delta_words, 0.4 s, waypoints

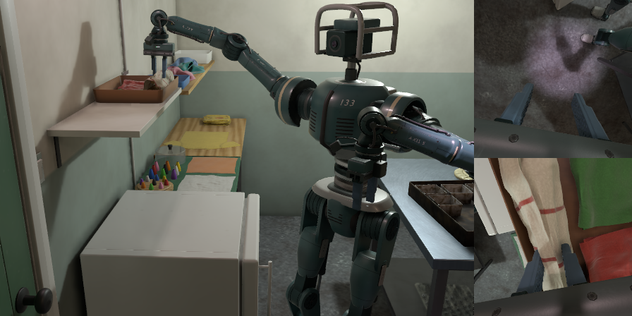R -299 263 1796, -5 100 0, -100 -5 5, 26. L 321 478 1082, 0 100 1, 70 0 71, 56. Base. Camera 773, 0 32 95, 100 0 0

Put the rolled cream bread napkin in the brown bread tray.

R right 2 down 8 tipright 1 close 2 L right 0 B500500500
